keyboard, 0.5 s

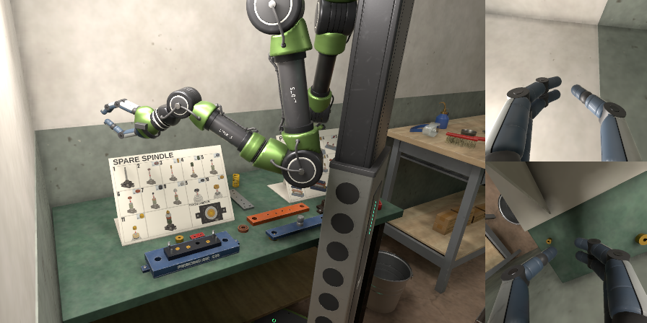R 407 601 1687, 3 100 -9, -99 2 -13, 26, tips 0 -22 145, 12 21 146, -12 21 146. L -363 252 940, -97 -5 23, -4 100 1, 15, tips 0 16 145, 12 -15 146, -12 -16 146. Base. Camera 1489, 2 37 93, 100 -4 0

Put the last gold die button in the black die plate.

R> d38 f38 w9 i3 e5 j1
